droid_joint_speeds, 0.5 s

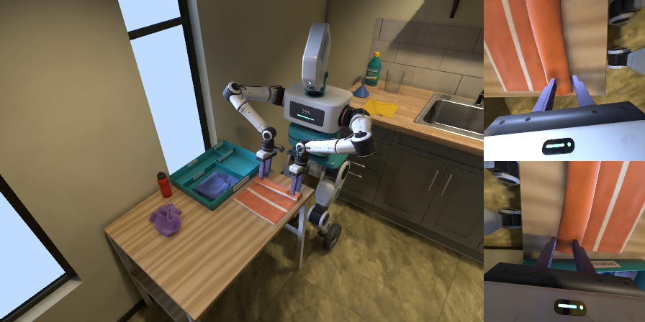R joints 114 24 -129 126 -102 56 12, 378 -107 35, 21 0 -98, 98 0 21, 42. L joints 105 28 -119 126 74 -66 10, 376 100 35, 21 0 -98, -98 1 -21, 42. Torso joints 330. Base. Camera 1356 675 1132, -56 -55 -62, -65 75 -7

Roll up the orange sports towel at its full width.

[-0.07, 0.00, 0.00, -0.02, -0.08, 0.01, 0.03, 0.67, -0.04, -0.01, -0.03, -0.01, -0.06, 0.02, 0.02, 0.67, -0.001, 0.000, 0.000, 0.000]
